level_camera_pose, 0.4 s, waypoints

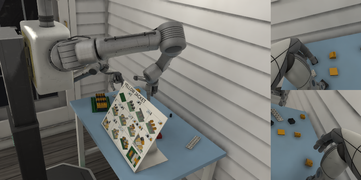R 121 668 1208, 0 100 0, 23 0 97, 73, tips 11 6 134, 25 95 135, 7 96 135, -11 44 71. L -75 702 1389, 26 93 -26, -71 0 -70, 35, tips 13 -16 134, 16 -85 135, 7 -47 80, -11 -43 71. Base. Camera 1572, 3 46 89, 100 -6 0
R530667552500600500523500597073t500500500i500500500m500500500r500500500 L481675597526593474429500430035t500500500i500500500m500500500r500500500 B500500500

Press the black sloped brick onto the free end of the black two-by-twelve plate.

Ri500501500r499500499 L481691597540591487471500404035t499500500
